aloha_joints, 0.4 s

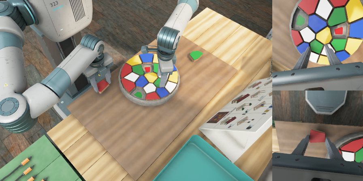R joints 87 29 -89 133 -93 92 -72, 416 -86 61, 0 0 -100, 7 100 0, 61. L joints 89 30 -88 102 90 -92 121, 600 121 83, 0 0 -100, -77 64 1, 54. Torso joints 670. Base. Camera 917 -364 879, -38 38 -84, 71 70 0
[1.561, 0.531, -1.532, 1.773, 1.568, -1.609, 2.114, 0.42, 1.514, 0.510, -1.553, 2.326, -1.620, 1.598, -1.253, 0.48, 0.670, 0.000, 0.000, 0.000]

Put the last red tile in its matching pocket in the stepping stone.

[1.586, 0.666, -1.514, 1.807, 1.596, -1.632, 2.180, 0.52, 1.605, 0.378, -1.513, 2.197, -1.507, 1.611, -0.727, 0.40, 0.669, 0.000, 0.000, 0.000]
